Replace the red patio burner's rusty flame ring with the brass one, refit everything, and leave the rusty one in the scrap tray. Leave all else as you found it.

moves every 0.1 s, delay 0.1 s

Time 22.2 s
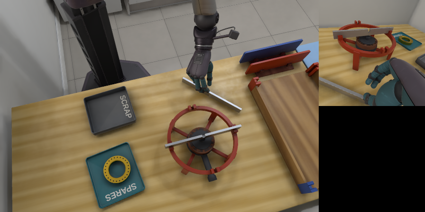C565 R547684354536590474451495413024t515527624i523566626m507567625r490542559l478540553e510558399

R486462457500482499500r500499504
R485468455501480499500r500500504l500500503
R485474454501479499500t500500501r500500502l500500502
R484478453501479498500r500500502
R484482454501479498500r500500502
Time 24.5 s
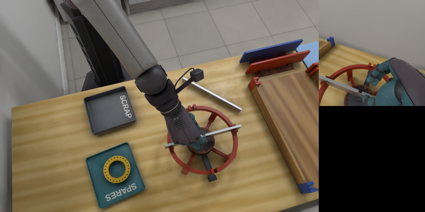C565 R533666304546588511528498404026t515526625i523568626m507568625r490540566l479539559e454555357

R499508501
R499516501
R499523501
R499522501t500505500i500495500m500495500
R499520501
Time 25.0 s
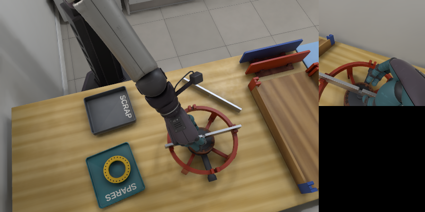C565 R533672304546588511528498404026t515527625i523567626m507568625r490540566l479539559e454560355

R499515501t500502500i500499500m500499500
R499510501t500508498i500496499m499497499r500500499
Rt500502500i500499500m500499500r500500501
Rt500505498i500497499m500497499r500500499
Rt500502500i500496500m500496500r500500501
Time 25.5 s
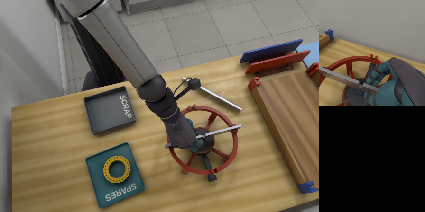C565 R533678304546588511528498404013t515534624i523562625m506562625r490540566l479539559e455563353

Rm500496500
Rt500501501i500497500m500496500
Rt500502501i500496500m500496500
R500500501t500503500i501500500m500495500
Rt500505500i500501500m500501500
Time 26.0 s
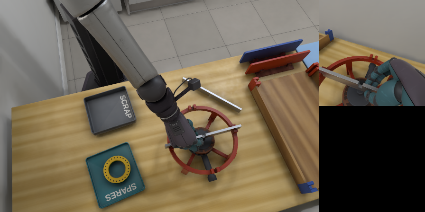C565 R533678304546588511527498404006t515537625i524558626m507557625r490540566l479539559e455563353

Rt500506498i499497499m500498499r500500499
Rt501514494i498492497m499493496r500500497l500500498
Rt502522490i498487496m499487494
Rt503523489i498487495m499487493r500500497l501500497
Rt503523490m499488494r500500497
Rr500500497l501501498
R499500501500500499500r500500497l500500498
R498499501502500493500r500500497l500500498
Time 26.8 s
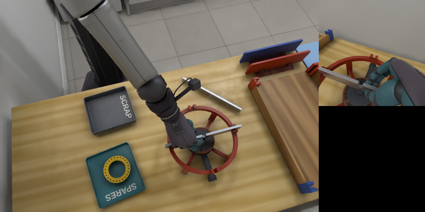C565 R533678304546588511527498404002t515539624i524556625m507556625r490540562l479539556e455563353

R497496501504500488500
R496491500503500488500r500501497l500501498
R497485500
R499482501
R501484501r499501499l500501499
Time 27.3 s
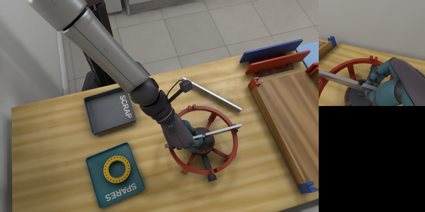C565 R532675304556582514527498404002t515539624i524556625m506556625r490541557l479540552e441568350

R500488501
hold
Rr500502499l500501499
hold
hold
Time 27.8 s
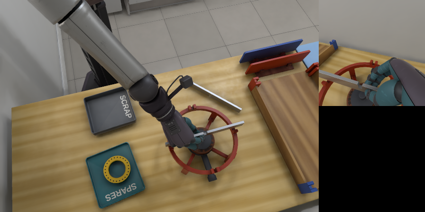C565 R532672304556582514527498404002t515539624i524556625m506556625r490543556l478542551e441566351

R492490506500498500500
R484483512500497500500
R470480522500495500500
R461483530500493500500
R454489535500491501500
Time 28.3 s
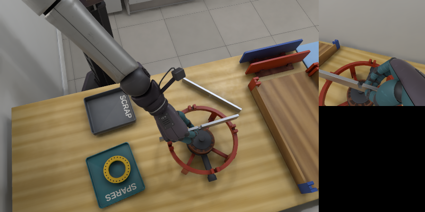C565 R526667309555582516531498405002t515539624i524556625m506556625r490543556l478542551e435563352

R453494536500490501500
R454505535500491501500
R459517532500492500500
R468533526500494500500
R478546518500495500500
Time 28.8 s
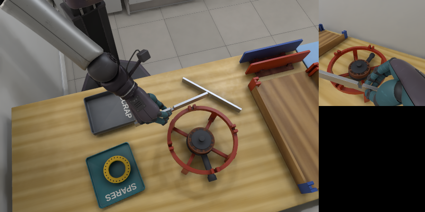C565 R506669324551583522543498410002t515539624i524556625m506556625r490543556l478542551e411563357

R487555512
R492558507
R496552505
R498543503
R499530502
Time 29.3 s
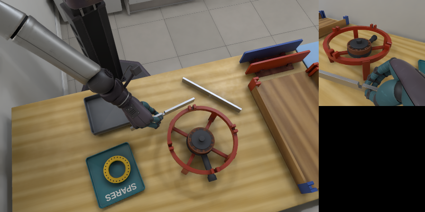C565 R501693328550583524546498411002t515539624i524556625m506556625r490543556l478542551e403585354

R500519501
R500509501
hold
hold
hold
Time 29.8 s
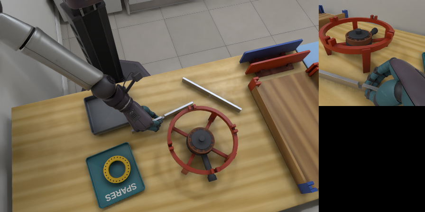C565 R501700328550583524546498411002t515539624i524556625m506556625r490543556l478542551e403594353

R501499502497500506500t501512496i499494498m499494498
R502496502494500512500t501500500i500499500m500499500
R502487502494500512500t500498500i500502500m500502500
R501476501t500500499i500501500m500500499
R500462500498500503500t500499500i500502500m500502500
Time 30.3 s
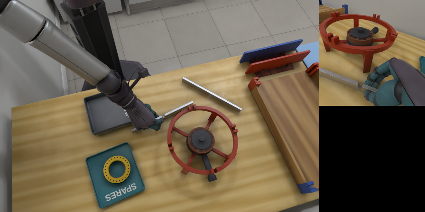C565 R502698328541589519546498411006t515536624i524558625m506557625r490543556l478542551e416582349

R501453499497498503500t500497500i500504500m500504500
R508449497494496505500t500487500i500512500m500513500r500498504l500498503
R513451496492495508500t500488500m500511500r500499504l500499503
R513462496492495508500t500491500i500508500r500498507l501498505
R511474497493496507500l501499503
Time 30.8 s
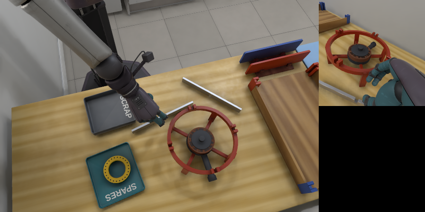C565 R505677326532594513551494414030t515525624i524570625m506570625r490541561l478540554e429556356

R506487498496497504500r500500503
Rm500501500r500500502l500500502
Rr500500502
Rr500500502l500500502
hold
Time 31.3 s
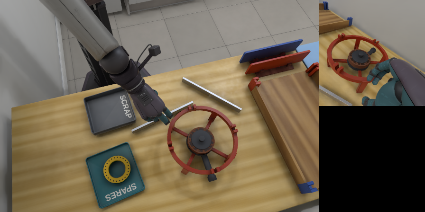C565 R506674325529595510553493416033t515523624i524571625m506571625r490541566l478540558e433551359

Rr500500501
Rt500496501i499505501m500496498
Rt500486502i497517502m499484487
Rt500474501i496527501m499475469l500500501
Rt500471498i495527497m500479461
Rt500479497i494516496m501491470l501499501
Rm501498482
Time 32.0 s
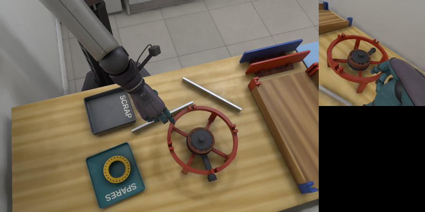C565 R506674325529595510553493416063t515494625i519600626m506544587r490540566l478540559e433551358

hold
Rm500500496
R500498501499500501500t500505501i499494501
R504492499496498503500t500516502i499488501
R509486497493496506500t500515501i499489500
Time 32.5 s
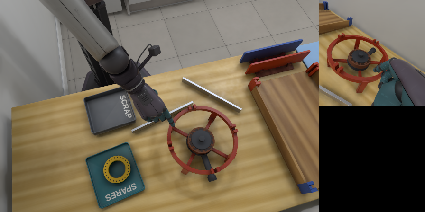C565 R506674325528595510553493416065t515491624i515598626m506544575r490540566l479539560e435550359

R515485495490494510500t500512500i500493499
R519488493487492513500t500509499i500492499
R522492492485491514500t500512500i500489500
R522494491484491514500t500512500i500488500
R522496491484491515500t500511500i500488500
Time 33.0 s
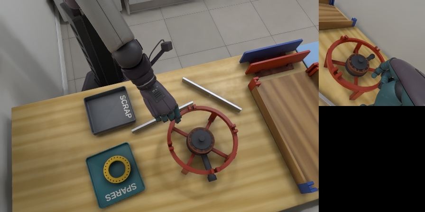C565 R512669322514599497562489422038t515510624i515583625m506544575r490540566l479539560e452543365

R522497491484491515500t500508500i500495500
R522499491484491515500t500501500i500495500
R521500491484491515500t500502500
R520501491484491515500t501502499i501495499
R520501491484491515500t501510498i501488498m500500497r500500497l500501498
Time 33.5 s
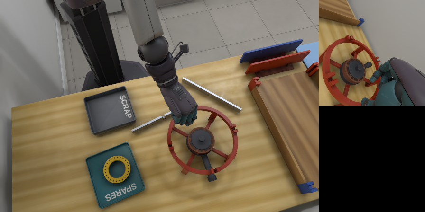C565 R522669316492596472576487436021t515521624i515572626m506543574r490540566l479539560e484543380

R521501491484491514500t500502500i500497500m500500499r500500499l500500499
R521502492484491514500t500506499i500495499m500500499r500500499l500500499
R520503491484491514500t499496501i499506501m500500502r500500502l500500501
R520504491484491515500r500500501
R519504491484491515500t500496501
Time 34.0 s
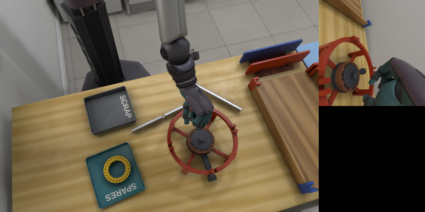C565 R531669311478583448586491450015t515526624i515568625m506543574r490540566l479539559e504553394

R519505491485491514500
R516505492487492512500
R512506494489494509500
R506504497493496506500
R502502499
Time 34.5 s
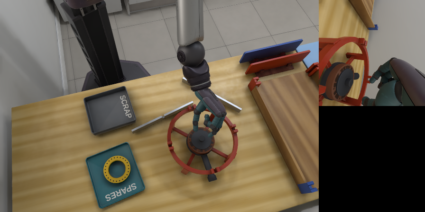C565 R538671307472566430592499462019t515523624i515570626m506543574r490540566l479539559e517566405

hold
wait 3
R498500500
R497500500
R496500499
hold
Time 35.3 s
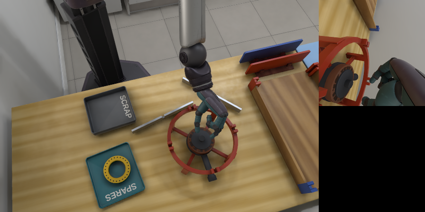C565 R539672307471564429593500463019t515523624i515570626m506543574r490540566l479539559e517567406

hold
hold
R499509501
R499518501
R499526501
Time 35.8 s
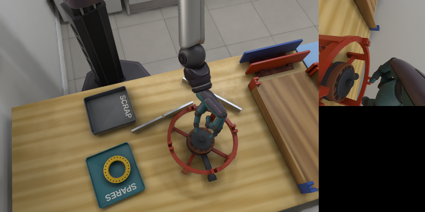C565 R538675307471564429593500463019t515523624i515570626m506543574r490540566l479539559e518569405

R499526500500501499500t500501500i500499500
R499523500t500507499i501493499m500500499
R499517501t500503500i500497500m500501500
R499510501t501507499i501493499m500500499r500500499l500500499
Rt500499500i500501500m500500501r500500501l500500501
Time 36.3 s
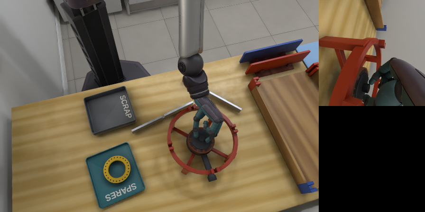C565 R538684307471564429592500462012t515528624i516566625m506544574r490540566l479539559e520577404

R499501500r500500501
Rt499502501l500500501
hold
Rt500504500i499501500
Rt500506500
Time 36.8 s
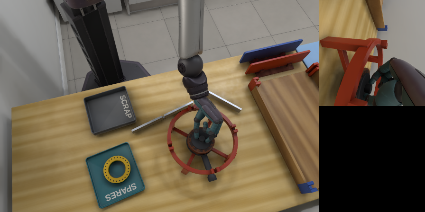C565 R538684307471564429592500462009t515531625i515567625m506544575r490540567l478539560e520577404

hold
Rt500501499i500499500r500500499
Rt501507497i501492498m500500498r500500498l501500498
Rt502514495i502485496m500500497r500500497l501500497
Rt502520493i503481494m500500497r500500497
R499497501i503483494m500500497r500500497l501500497
R499494501t502520493i503482494m500500497r500500497
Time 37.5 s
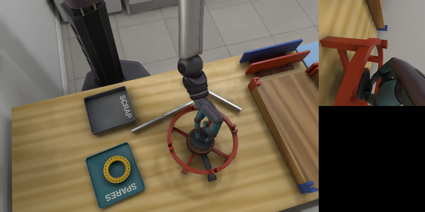C565 R538684307471565429592500462004t515535624i516564625m506544572r490540563l479539557e520577404

R500485501m500500497r500500497l500500498
R502476501500499500500m500500497r500500497l500500498
R512465504500496500500m500500497l500500498
R523460508500494500500m500500497r500501497l500501498
R537463513500490500500
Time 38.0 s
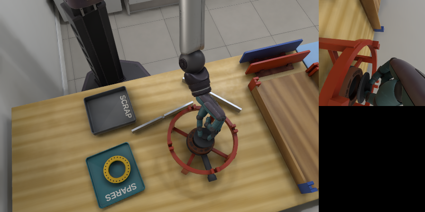C565 R540678307472565429593500463004t515535624i516564625m507544567r490540559l479539554e519572405

R546471516500488500500m500500497l500501498
R552480517499487500500r499501499
R554487518499486500500
R553498518499486500500m500501499r499501499l500501499
R550511517499487500500
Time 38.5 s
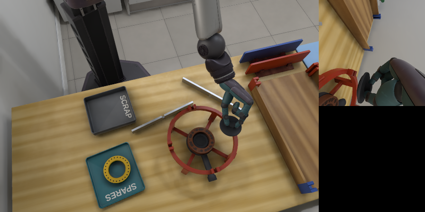C565 R563666315486564424598500482004t515535624i516564625m507544563r490542557l478541551e518564409

R539529513500489500500
R528544509500492499500
R516555505500495499500
R509558504
R503553503
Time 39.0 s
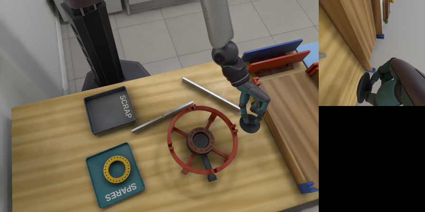C565 R578682319496564423600500495004t515535624i516564625m507545563r490542556l478542551e522582407

R501543502
R499530501
R499520500
R498510500500499500500
hold
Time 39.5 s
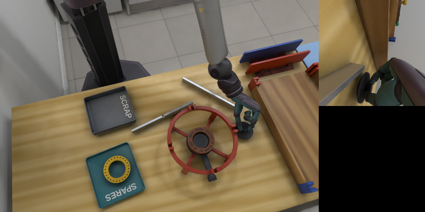C565 R579698320497563423600500496004t515535624i516564625m507545563r490542556l478542551e524595406

hold
hold
R499499500501500500500t502514495i502486496r500501500
Rt501505499i501495499
R499498500502500500500t500499500i500501500r500499500
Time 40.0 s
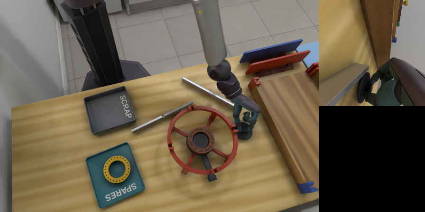C565 R579699320497564423600500496005t515535624i516565625m507545563r490542556l478542551e523595405

R499498500502500500500t500497500i500503500r500499500
R498497500503500500500t500496500i500505500
R498494500t500479500i500518500m500499505r500500503l500499504
R498483500t500470500i500527500m500499506r500499503l500499503
R498469500501500499500i500518500m500500506r500499507l501498505
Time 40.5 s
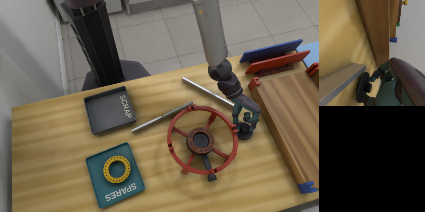C565 R579697320497566425600500496034t515514625i516584626m507544567r490541559l478541553e523591403

R495454499m500500506l500500503
R491443497502500500500m500500505r500500504l500501503
R481441494503500500500r500500502l500500502
R471445491505500500500m500500502r500500502
R457458486507501500500i499501500
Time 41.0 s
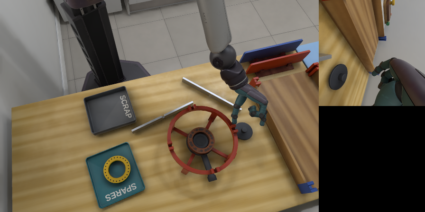C565 R574675318498569427600500496051t516501624i516591625m507544574r490540565l478540558e516568400

R447471483509500500500r500500501l501500501e449452454
R441483482510500499500e442462447
R439491481510500499500l501500501e437472445
R439501482510500499500l500499501
R442510482510500500500
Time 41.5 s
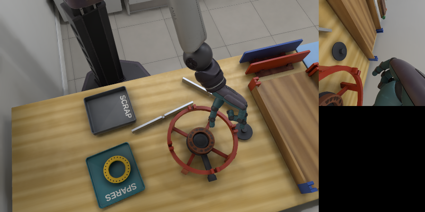C565 R550668310498578437600500496051t515502624i515592625m507544574r490540566l479540559e492552379

R456518487508500500500
R473522491
R488518498
hold
hold
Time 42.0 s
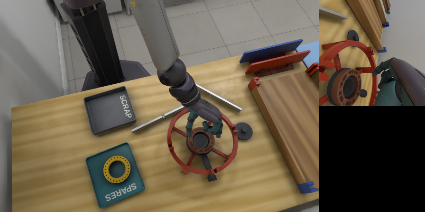C565 R538675307498582443600500496051t515502624i515592625m507544574r490540566l478539560e481555368

hold
hold
R499500500t500499500i501502500m499500504
Rt500494500i504507500m498505522
Rt500490500i506508501m498528544
Rt500489499i506509499m501551542
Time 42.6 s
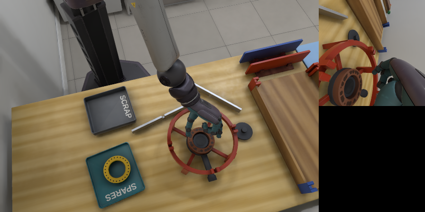C565 R538676307497582443600500496059t515497624i518598625m504545590r490540566l478539560e481555368

Rt500493499i502505499m502551525
Ri503504499m501535506
Rm500517500
Rt500499500
R499500500
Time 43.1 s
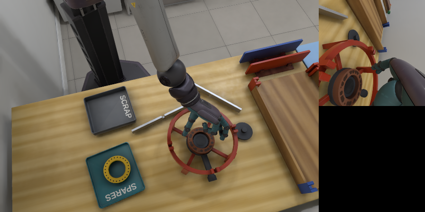C565 R538676307497582443600500496096t515488623i524606624m506606625r490540566l478539560e481555368

R499509500
R499519501
R499527501
R499528501
R499525500500500499500
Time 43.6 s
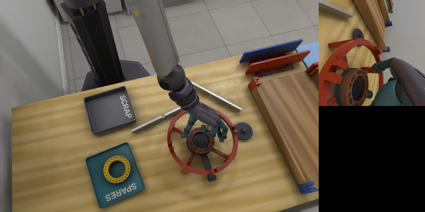C565 R538684307497582443600500496096t515487623i524606624m506607625r490540566l478539560e484561366

R498519500
R498512501
hold
hold
Rt500507501i500495501m500495500
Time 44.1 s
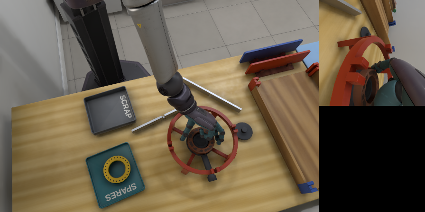C565 R538689307498582443600500496096t515487623i524606624m506607625r490540566l478539560e485566364

hold
R500500500t500508501i500494500m500494500
Ri500495500m500494500
Rt500498501i500495500m500494500
Ri500499500m500494500
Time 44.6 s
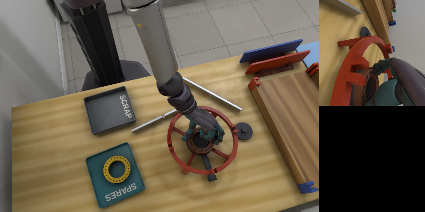C565 R538689307498582443600500496090t515493623i524598625m506599625r490540566l478539560e485566364

Rt500514503i500492501m500493500r500500499l501500499
R498499501t500531503i499484502m500486500r500500497l501500497
Rt501544500i499477501m500479499
Rr500500497l501500497
Rt501541498i498476500m500477497r500500497
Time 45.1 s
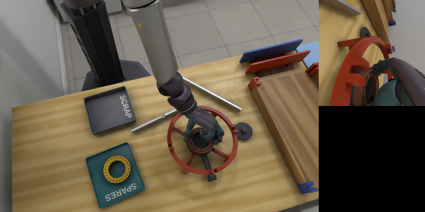C565 R538689307498582443600499496083t516498626i524596626m506596625r490540562l479539556e485566364

R499498500l501501498
R499497500r500500497l500500498
R499494500
R499492501t500541498r500501497l500500498
R499488501500500500500
R499485501
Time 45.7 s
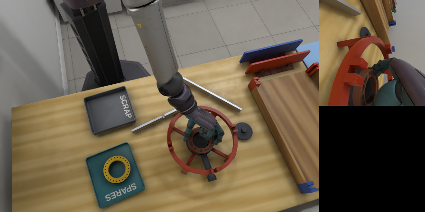C565 R538688307498582443600500496082t517498626i524595626m506596625r490541558l479540553e485565364

R499487501t498541498i498476500r500501498l500501499
hold
R499498501
Rt500541498m500478498r499502499l500501499
hold
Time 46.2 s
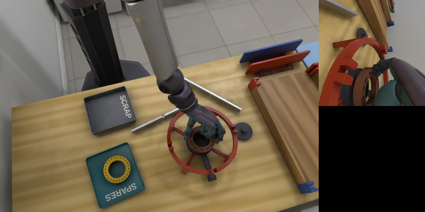C565 R538685307498582443600500496082t515498626i524595626m506596625r490542556l478541551e484563365

hold
hold
R496484501
R492470503
R479458508500501499500
R465458515500502499500
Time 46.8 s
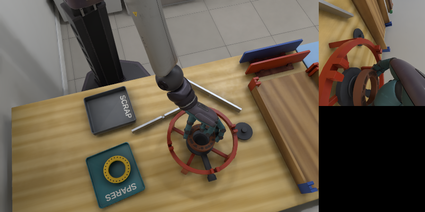C565 R536677308498582443600500496082t515498625i524595626m506595625r490543556l478541551e480556367

R452468520500503499500
R443481522500504499500
R439494524500504499500
R437501524500504499500
R438507524500504499500
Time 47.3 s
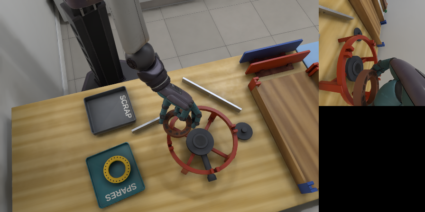C565 R515669316497582443600498491082t515498625i524595626m506595625r490543556l478541551e472544371

R438511524500504499500
R439514524500504499500
R439516525500504499500
R440517525500504499500e474514481
R440518524500504499500
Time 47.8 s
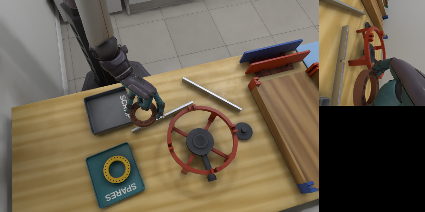C565 R485676327495582443599496485082t515498625i524595626m506595625r490543556l478541551e461545365

R441519524500503499500
R442522523500503499500
R447527522500503499500
R455533518500503499500
R471536512
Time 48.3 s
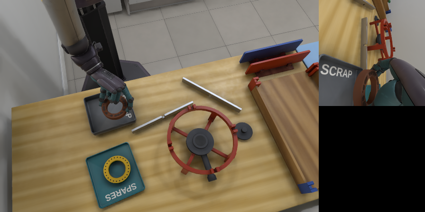C565 R461687336494582443598494480082t515498625i524595626m506595625r490543556l478541551e448559354

R486536506
R496529503
R500521502
hold
R500504501
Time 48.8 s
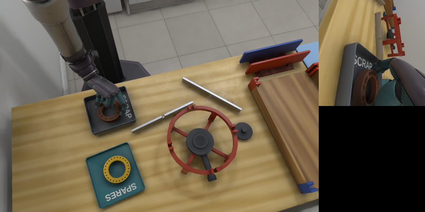C565 R457699337493582444598494479082t515498625i524595626m506595625r490543556l478541551e445572349

R500500501
hold
hold
hold
Rt502541498
R501499501
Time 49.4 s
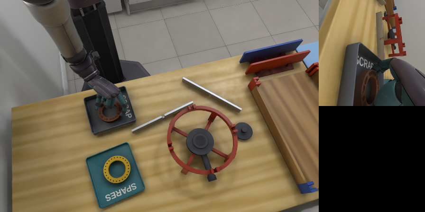C565 R458700337493582444598494479082t514498625i524595626m506595625r490543556l478541551e446573348

hold
hold
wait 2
R499499501501500499500t501521502i499488501m500489500
Rt500499500i500499500m500499500
R499498501502500499500t500498500i500502500m500502500
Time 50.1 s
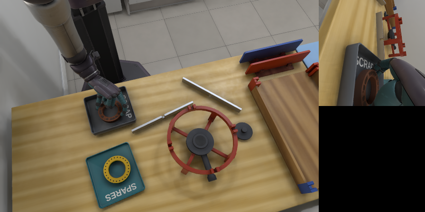C565 R458700337494583444598494479083t514497625i524595626m506596625r490543556l478541551e445572349

Rt500497500i500505500m500504500
R500497501502500500500t501496499i500510499m500510500r500499502l500499501
R500495501502500500500t501494499r501497503l501497503
R500485501r500499505l501498505
R500474499r500499504
